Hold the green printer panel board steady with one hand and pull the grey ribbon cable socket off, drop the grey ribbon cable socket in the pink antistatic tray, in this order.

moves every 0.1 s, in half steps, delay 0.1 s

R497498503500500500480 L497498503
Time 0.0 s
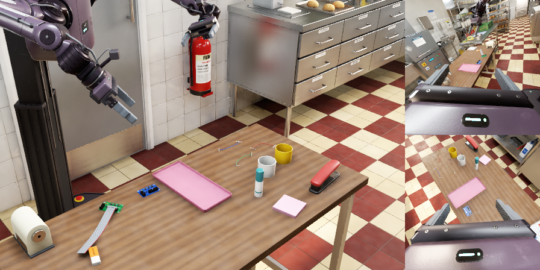C530 R451650544565576506517493402110e336573563 L495643680473518405413538532110e438607781

R494506500504506501500
R491518495512516502500
R488530492520526504500
R483542489526534506500
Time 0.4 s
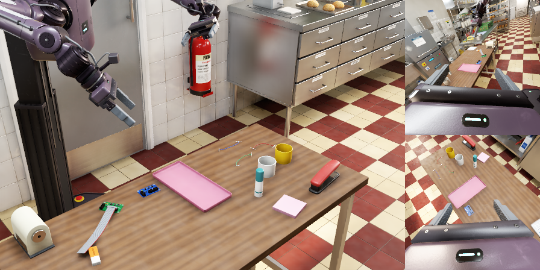C530 R450653543565576506509500400092e336574562 L495643680473518405413538532110e438607781

R482548485530540507500
R482552485535542508500
R480554486535544508500
R479554485535544508500
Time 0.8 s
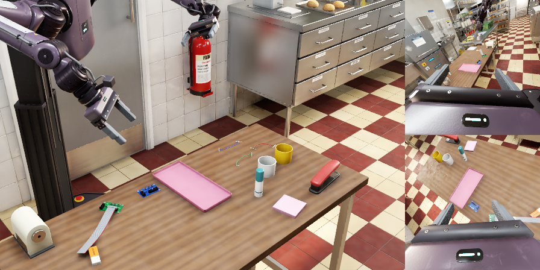C530 R447665540562579506478524405090e337578559 L495643680473518405413538532110e438607781

R478552486531544510500
R479552485525544516500
R479552485523544519500
R478552486523544519500 L499500502
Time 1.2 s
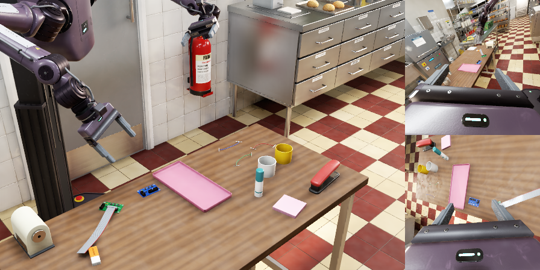C530 R442677536555583504445540426090e340582556 L495643680473518405413538532110e438607781

R478550486522546521500
R479548488522544521500
R481548489520544520500e529532478
R479548490520544520500
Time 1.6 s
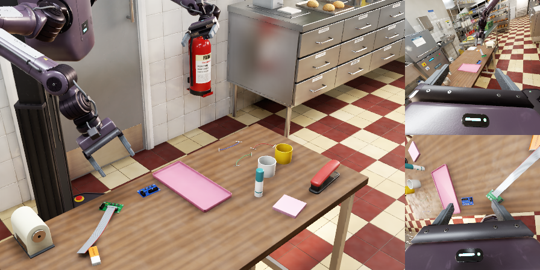C530 R438689532542591502419539457090e346586552 L495643680473518405413538532110e438607781

R479546490516542521500
R479546490511540525500
R484546491506538526500
R485544493504536527500
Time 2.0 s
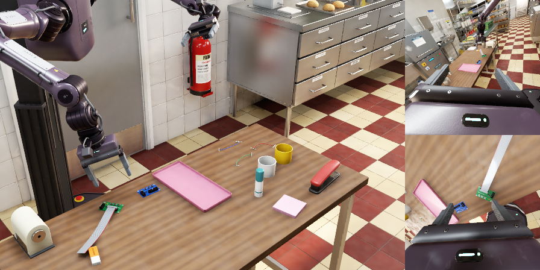C530 R434699530527596501404527490090e352592548 L495643680473518405413538532110e438607781

R484540494502534525500
R485534496502530523500
R488528498502524520500
R490524499501520517500
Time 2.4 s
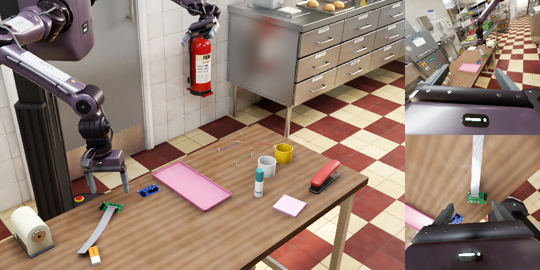C530 R431708528509600499401509515090e362599544 L495643680473518405413538532110e438607781

R493518499501516511500
R493512499501510508500
R494506500500506506500
hold
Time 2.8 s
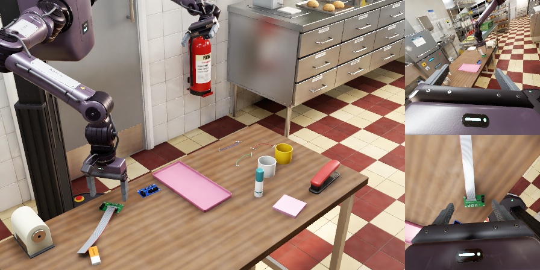C530 R430712528500600500403500525090e368604543 L495643680473518405413538532110e438607781

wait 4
R497496503
hold
R497496503
hold
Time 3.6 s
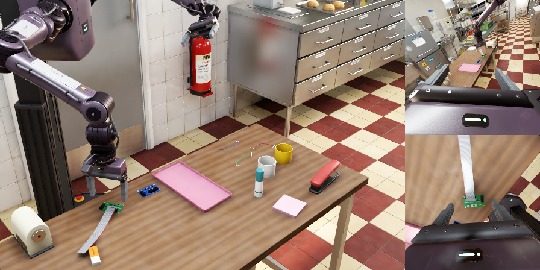C530 R430712528500600500403500525090e368604543 L495643680473518405413538532110e438607781

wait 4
R500510503500500500460
R502522501500498500460
R503526500500498500460
R503524500
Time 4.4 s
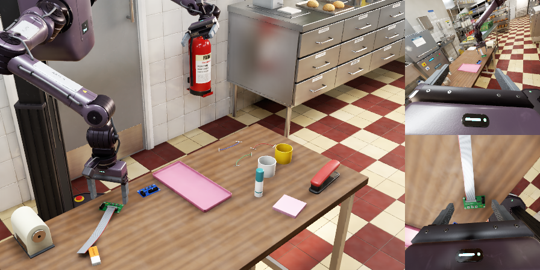C530 R430716528499600500403499525089e370605543 L495643680473518405413538532110e438607781

R502520501498500499460
R499516502498500499472
R497512503
R497508503
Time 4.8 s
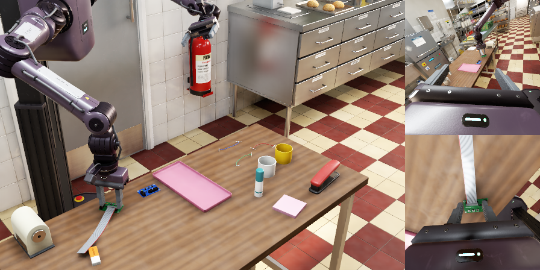C530 R431720528500600500403500525040e372607543 L495643680473518405413538532110e438607781

R499504502
hold
hold
hold
hold
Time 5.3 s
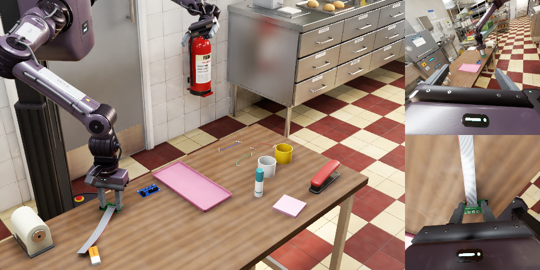C530 R431721528500600500403500525039e372608543 L495643680473518405413538532110e438607781

hold
R499498502500500500492
hold
hold
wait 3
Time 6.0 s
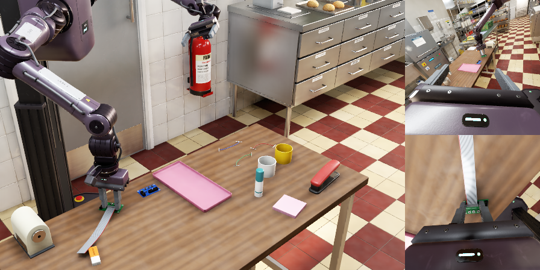C530 R431721528500600500403500525031e372608543 L495643680473518405413538532110e438607781

R497500503
R497506503
R497508503
hold
R497502500500500500469
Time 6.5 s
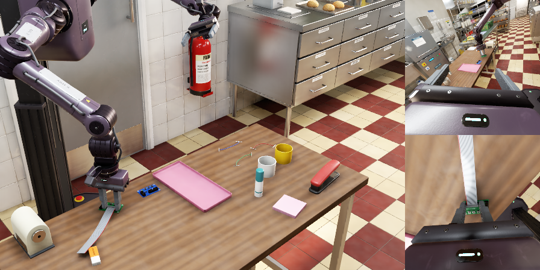C530 R431722528500600500403500525031e373608543 L495643680473518405413538532110e438607781

hold
hold
hold
hold
hold
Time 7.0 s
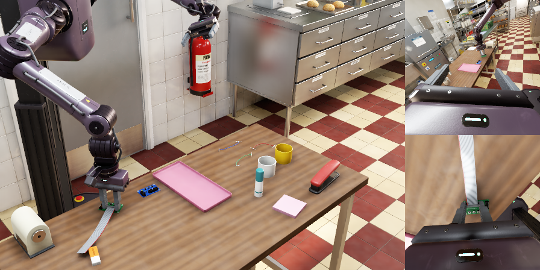C530 R431722528500600500403500525030e373608543 L495643680473518405413538532110e438607781

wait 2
R497482503
R499458504
R508440509494494495500
R520436517486488491500
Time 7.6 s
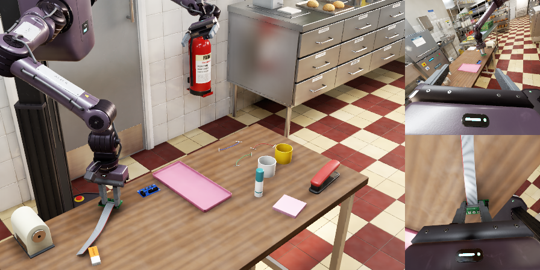C530 R432717528500600499403501524029e371607543 L495643679473518405413538532110e438607781

R529436525481484489500
R539436528476482485500
R542438528476480485500
R542438528476480485500
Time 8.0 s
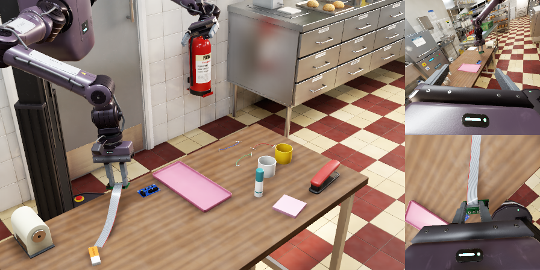C530 R439703533511598484401513511029e365601544 L495643680473518405413538532110e438607781

R545440530476480485500
R548444533476480485500
R554452538476478488500
R565458544477478491500
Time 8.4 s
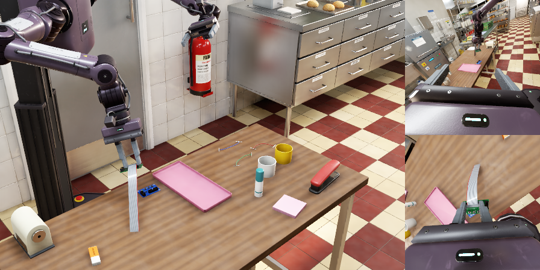C530 R450690540525592470403524492029e364600544 L495643680473518405413538532110e438607781

R575470550478476495500
R583482554480476502500
R585490554481478504500
R586494557482478503500e606556517 L497500500500498500460
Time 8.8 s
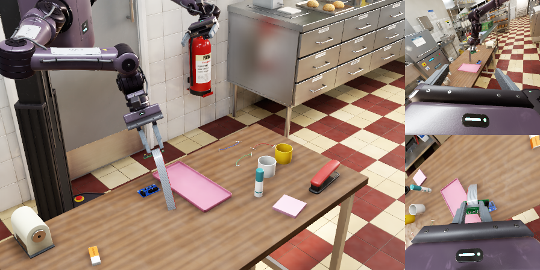C530 R467685551533586461407522470029e377609543 L495643680473518405413538532110e438607781

R583496557482478503500e604542525 L493510489502494501460
R584492555482480503500e607530535 L489522473503486505460
R583496557483480504500e604518544 L486536457505478510500
R584496558482478503500e599502547 L487548447508474512460
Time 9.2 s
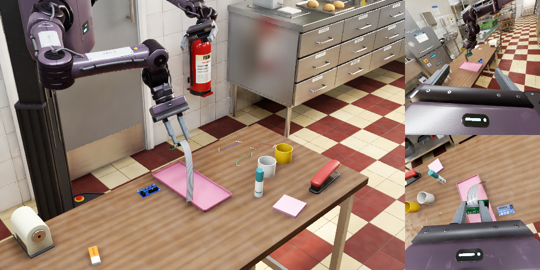C530 R487684563537582456413514453029e399619548 L494647675480519404410535526101e437608781

R584498558481476504500e595488552 L485554440510470513460
R580500557482476506500e588474554 L483556436510468513460
R563508556489480507500e570484551 L483556436510466513460
R543518552498484509500 L483558436511466515460
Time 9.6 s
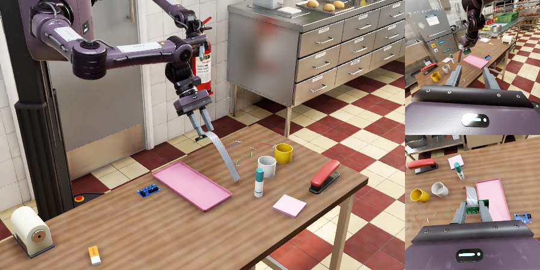C530 R505684575542577452422503437029e420616559 L492659662499525403403524507043e437613781

R517532545510490516500 L482560435512466513464
R498540540522496521500e523504522 L482560435512466513500
R483546535527500523500e517500517 L483560436510466513500
R473548532527500523500e512498513 L483558436510468513500
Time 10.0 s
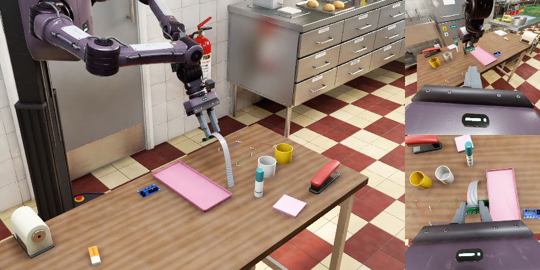C530 R509692585534586462426500433029e428617566 L488672647520534408402514483000e441620776

R471550531527500523500e512498513 L482560438511468515500
R474550528526500522500e509504511 L482560438511466515500
R476548522523500519500e511516515 L481560439510466513500
R480548520521500518500e513522519 L482558440511466512500
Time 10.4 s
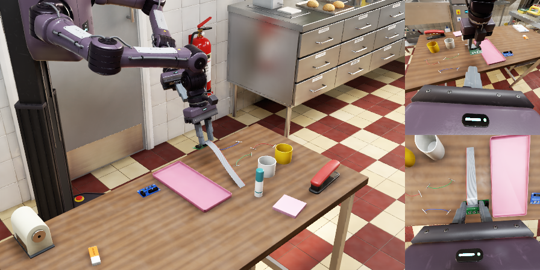C530 R503704591518596480426500433029e430617568 L485686633538544419408505460000e446629763

R483544517520500517500e512526520 L482558440512466513500
R486540514517500514500e513524522 L485560440510468513500
R488536511512500513500 L495564441508474512500
R490530512511500512500 L509566442506482508500
